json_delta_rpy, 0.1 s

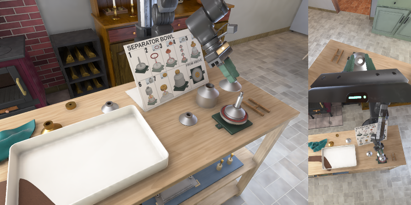R 739 -100 220, 66 31 -69, 42 -91 0, 31. Base. Camera 1106 -614 574, -68 36 -64, 47 88 0

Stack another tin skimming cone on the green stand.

{"arm": {"position": {"x": 8.7, "y": 10.9, "z": -1.9}, "grip": 0.20}}
